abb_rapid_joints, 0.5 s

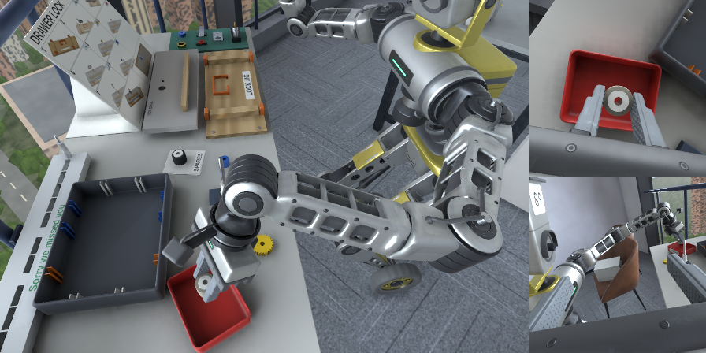R joints 65 45 -2 98 -41 89 -19, 343 -206 335, -10 99 -7, 99 10 -4, 110. L joints 97 55 -78 70 -107 87 35, 589 430 78, 39 15 -91, 36 -93 0, 31. Torso joints 242. Base. Camera 520 637 564, -8 -64 -76, -99 14 -1
T_ROB_R: MoveAbsJ [65.3,45.2,-2.0,97.6,-41.0,89.1,-19.1], vmax, fine, tool0;
T_ROB_R: g_MoveTo 110.0;
T_ROB_L: MoveAbsJ [96.5,54.6,-78.0,70.1,-106.9,87.2,34.8], vmax, fine, tool0;
T_ROB_L: g_MoveTo 30.8;
Set_torso [241.9];
Set_base [0.0,0.0,0.0];

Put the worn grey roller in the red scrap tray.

T_ROB_L: MoveAbsJ [90.7,56.7,-79.0,73.0,-108.5,81.1,37.3], vmax, fine, tool0;
T_ROB_L: g_MoveTo 20.8;
Set_base [-0.3,0.0,0.0];
